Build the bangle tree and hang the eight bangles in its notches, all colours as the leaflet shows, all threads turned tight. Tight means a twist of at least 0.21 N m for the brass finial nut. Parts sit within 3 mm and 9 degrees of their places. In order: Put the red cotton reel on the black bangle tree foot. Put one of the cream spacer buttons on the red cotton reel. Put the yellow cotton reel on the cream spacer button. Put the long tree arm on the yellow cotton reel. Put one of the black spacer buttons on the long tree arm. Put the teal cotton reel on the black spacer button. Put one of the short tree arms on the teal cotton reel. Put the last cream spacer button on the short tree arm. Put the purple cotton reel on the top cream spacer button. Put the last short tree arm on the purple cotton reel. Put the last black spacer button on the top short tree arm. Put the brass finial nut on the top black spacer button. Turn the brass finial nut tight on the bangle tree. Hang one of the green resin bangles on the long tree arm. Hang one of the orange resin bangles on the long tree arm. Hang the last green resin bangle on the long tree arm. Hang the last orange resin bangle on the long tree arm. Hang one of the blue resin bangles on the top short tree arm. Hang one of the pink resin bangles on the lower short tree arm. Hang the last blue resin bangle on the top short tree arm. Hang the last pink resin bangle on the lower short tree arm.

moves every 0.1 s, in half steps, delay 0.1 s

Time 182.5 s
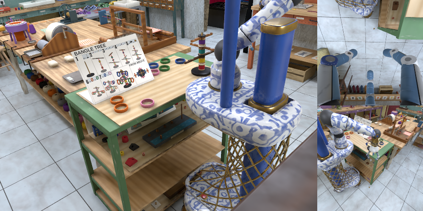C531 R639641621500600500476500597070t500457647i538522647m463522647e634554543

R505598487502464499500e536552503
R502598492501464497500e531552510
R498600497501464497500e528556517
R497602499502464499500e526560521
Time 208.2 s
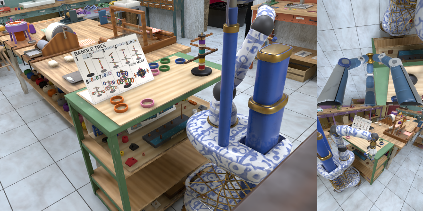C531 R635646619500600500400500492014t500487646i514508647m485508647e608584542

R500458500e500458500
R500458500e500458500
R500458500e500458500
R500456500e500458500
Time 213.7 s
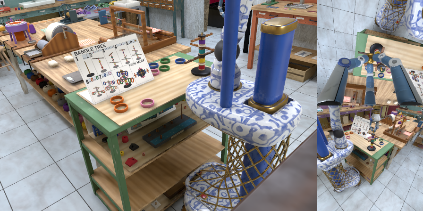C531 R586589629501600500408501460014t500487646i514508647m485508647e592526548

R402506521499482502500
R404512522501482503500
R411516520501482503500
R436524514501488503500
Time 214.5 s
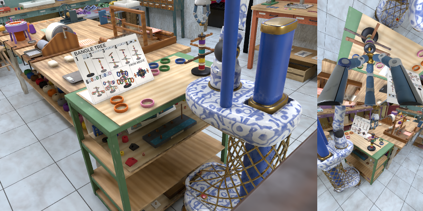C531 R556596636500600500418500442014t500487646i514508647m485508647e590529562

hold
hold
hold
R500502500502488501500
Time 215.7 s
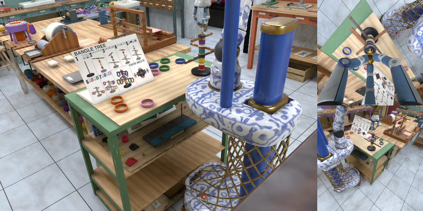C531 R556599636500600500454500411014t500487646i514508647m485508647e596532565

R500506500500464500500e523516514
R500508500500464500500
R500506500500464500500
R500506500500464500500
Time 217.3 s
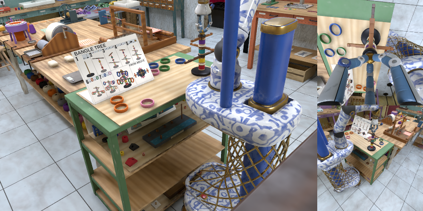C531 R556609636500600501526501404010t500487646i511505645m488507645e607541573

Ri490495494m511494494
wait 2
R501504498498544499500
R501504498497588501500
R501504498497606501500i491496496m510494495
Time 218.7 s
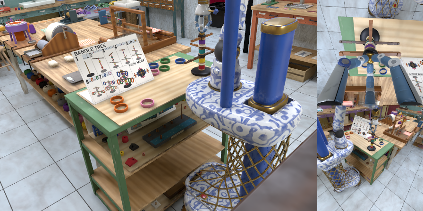C531 R556609636500600500401500487011t500487646i512506646m487508646e587529563

R500506500498610499500t500505498m503494498e479494495
R499506502498608499500
R502506501497608501500
R501506503499608502500
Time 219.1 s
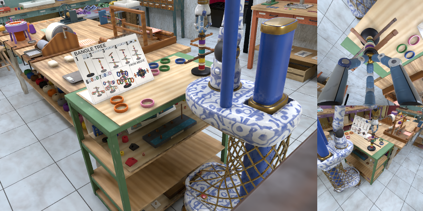C531 R556609636500600500421500562011t500488646i513506646m487507645e582527562

R501506503500608500500
R501506503498608499500i494500498
R501508503497608501500e493500502
R501508503497608501500m503499499e496500501
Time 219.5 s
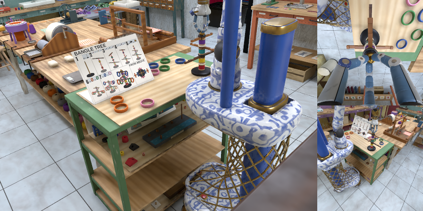C531 R556609636500600500489500599011t500488646i514505646m487505645e577526560

R503506503500608500500e492500499
R501506503498608499500
R504508501498610499500
R504508501500608500500
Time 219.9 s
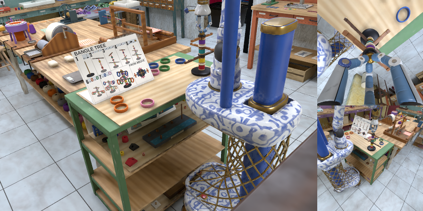C531 R555609636500600500564500577011t500488646i514505645m487505645e576526560

R504508501500610500500
R504508501497608501500
R504508501497608501500t500506497i493502498m504500499
R504508501498608499500
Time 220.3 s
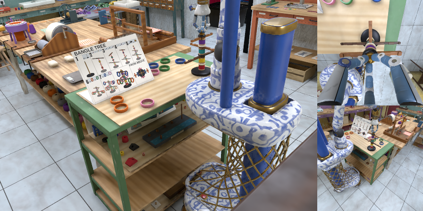C531 R555609636500600501600500508011t500487646i513504645m487504645e573526559

R504508499498600499500e501500503
R504508499498564499500
hold
R504506499500506500500
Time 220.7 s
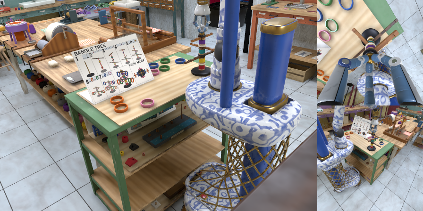C531 R555609636500600500583500445011t500488645i513505645m487505645e573526560

hold
R505508498t500504498i495501499
Rt500501500i498500500m501500500
Rt500499500i501500500m499500500
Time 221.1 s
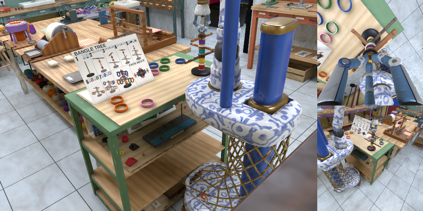C531 R555609636500600501582501443011t500488645i513505645m487505645e573526559

R504508499498498499500t500499500i501501500m499501500
R504508499498492499500t500499499i502502500m498502500
R503506499500456500500t500499499i503503501m497503501
R503506499502414501500t500494500i507506502m494506502
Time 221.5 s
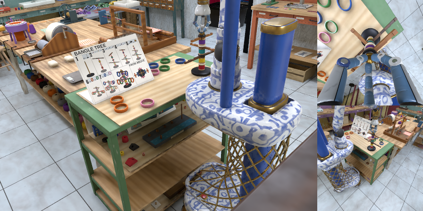C531 R556609636500600500584500445014t500485646i514504644m485503644e573526560

R502504501502394501500t500488501i512510503m489511503
R500504500501390498500t500487501i514511503m487513503
R500504500501390498500t500494500m494507501
R500500500502392501500i502502500m500501500e514502503
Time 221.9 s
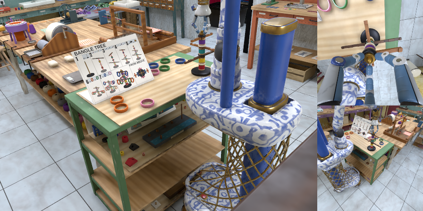C531 R556610636500600500599500514037t500473646i523512646m476512646e574526560

R500498500502390501500t500502500i498499500
R502500501501390498500i497498500
R498500499501390498500
R500500500500392500500
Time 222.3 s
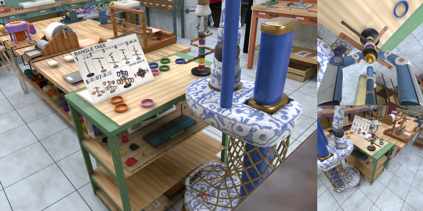C531 R556610636500600500557500582039t500473646i524514647m476513646e576526560

R500500500502392501500e516502503
R500500500502390501500
R500500500501390498500
R500500500501390498500
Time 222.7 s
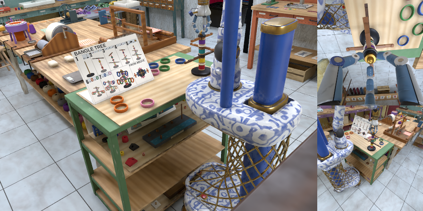C531 R556610636500600501480499598038t500473646i524514647m476513646e578526561

R500500500502390501500e521504505
R500500500502390501500
R500500500501392498500
R498500499501392498500
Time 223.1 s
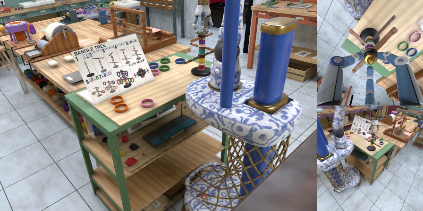C531 R556610636499600501414499551038t500473646i524514647m476513646e582527562

R500500500502392501500e533512509
R503500499502390501500
R501500498503390499500
R498502499503390499500e542518519
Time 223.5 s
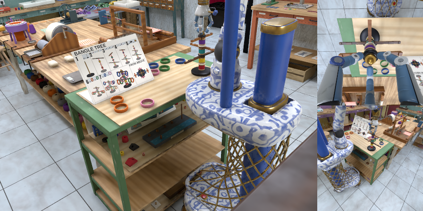C531 R556610636499600500404500473038t500473646i524514647m476513646e589529564

R498502499500392500500
R502500501500392500500
R500500500503392499500
R500500500503398499500
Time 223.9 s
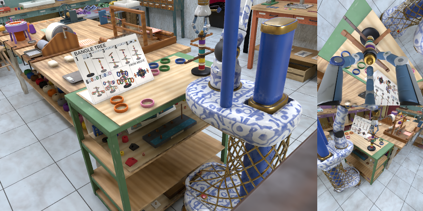C531 R556610636500600500455500411038t500473646i524514647m476513646e598534568

R500500500502436501500
R500500500500478500500
hold
hold
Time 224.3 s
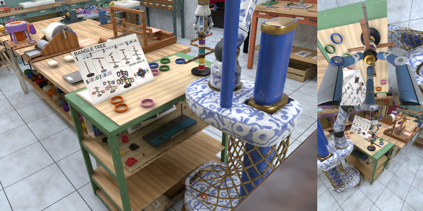C531 R556610636500600500502500400038t500473646i524514647m476513646e604538571

R500502500
R500504500
hold
hold
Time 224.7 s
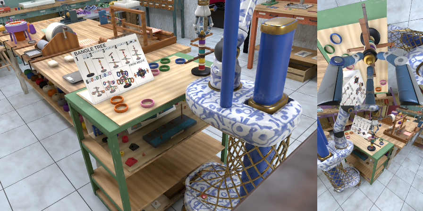C531 R556611636500600500502500400038t500473646i524514647m476513646e604538571

hold
Rt500504500i496498500m504498500
hold
Rt500505500i496498500m504498500
Rt500504500i496497500m504498500
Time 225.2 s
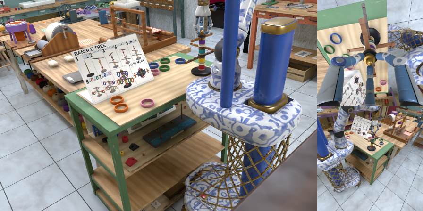C531 R556611636500600500502500400031t500477646i521512647m479512646e604538571

Rt500505500i496497500m504498500
Rt500499500i496497500m499500500
Ri495498500m499500500
Rt500505498i496498498m505497498
Rt500512495i489494494m513493494
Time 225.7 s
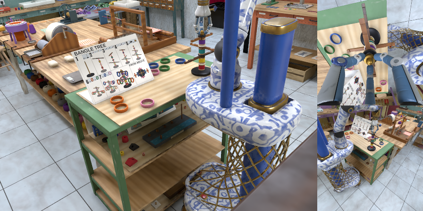C531 R556611636500600500502500400027t500477647i516509647m480511647e604538571

Rt500512496i488493493m514492494
R500500500499524502500t500513495i486492492m515491493
R500500500499568502500i485492492m515491493
R500500500498600499500
R500500500498610499500t500514494i483490490m517489491
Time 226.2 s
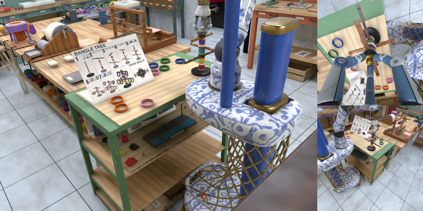C531 R556611636499600500479500402023t500480646i515509646m483511646e601536569

R500502500498610499500t500516493i482489489m519488489e458478481
R500502500498610499500t500516492i481488488m519487488
R501502503497610501500t500512495i487491493m513490493
R501506503497610501500t500506497i490494494m511492494
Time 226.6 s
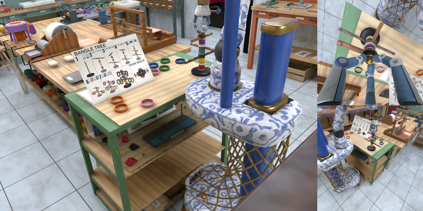C531 R555610636500600500414500450015t500485644i512507645m486510645e591531565

R503508503498610499500t500507497i489493494m512491494
R504508501498610499500t500508497i488493493m512490493e475492493
R504508501498610499500t500509496i486492492m513489492e480494495
R504508501497610501500i485492491m514489491e480496495
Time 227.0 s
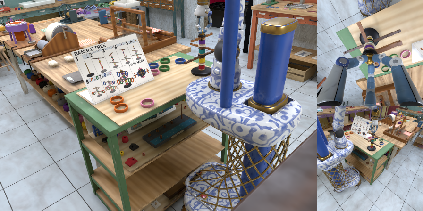C531 R555610636500600500405500530015t500485644i513507645m487511645e583528562

R504508501497610501500t500510495i484491490m515488490e482496496
R504508501498610499500t500511494i483490489m516487489e484496497
R502508501498610499500e485498499
R503508499498610499500e488498498
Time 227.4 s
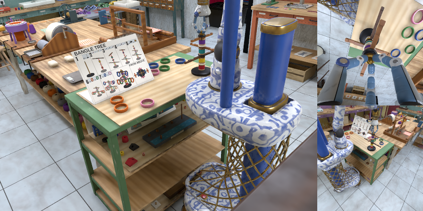C531 R555610636500600501457499590015t500486644i513507645m487511645e579527561

R503508499497610501500
R503508499497610501500
R503508499497610501500
R503508499498610499500
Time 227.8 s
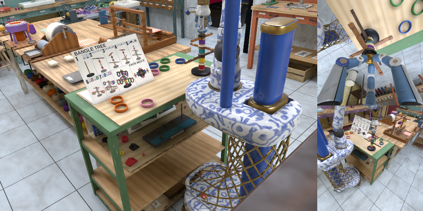C531 R555610636499600501538500593015t500485644i513507645m487511645e576526560

R503510499498612499500
R501510498497610501500
R501510498497610501500
R501510498498608499500e499502502
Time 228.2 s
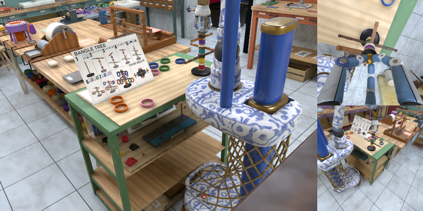C531 R556610636499600501594500534015t500485645i513506645m487511645e574526560

R498510499498608499500
R500510500497610501500
R498510499497586501500
R498510499498542499500
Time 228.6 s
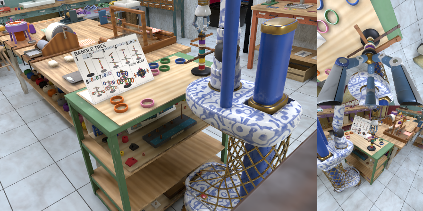C531 R556610636500600501589501455015t500484645i513506645m487510645e573526559

hold
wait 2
Rt500507496i489495493m510491493
Rt500497500i501502499m499498499
R499508502498490499500t500489502i509507502m491503502
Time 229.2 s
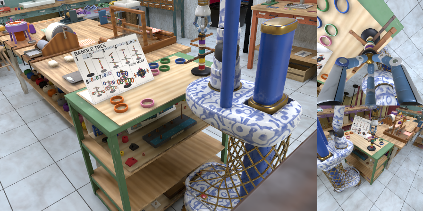C531 R556610636500600501579501439015t500484645i513506644m487510645e572526559

R499508502500452500500t500488503i511508503m489503503
R497508501500412500500t500487504m488504503
R498504499501392498500t500492502i504502501m494502501
R500500500503390499500t500499500m499501500
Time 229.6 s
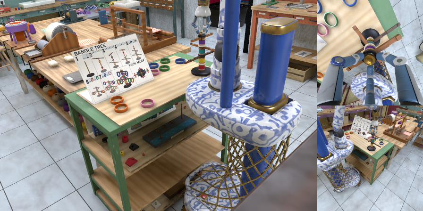C531 R556611636500600500595500468037t500473647i522513647m477513647e573526560

R500500500502390501500e514500503
R500500500500390500500t500502499
R502500501501390498500
R500500500501390498500t500501500
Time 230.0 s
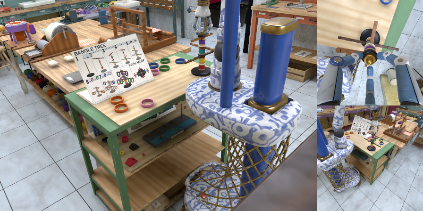C531 R556611636500600500588500548039t500472647i523514647m476514647e575526560

R498500499500388500500
R500500500502390501500e516502503
R500500500502390501500
R501500498500390500500
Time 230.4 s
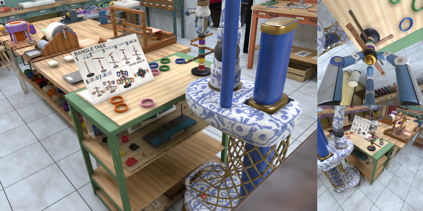C531 R556611636500600500524500597039t500473647i523514647m476514647e577526561

R500500500501388498500
R499498502503390499500
R500498500502390501500e521506505
R500500500500390500500
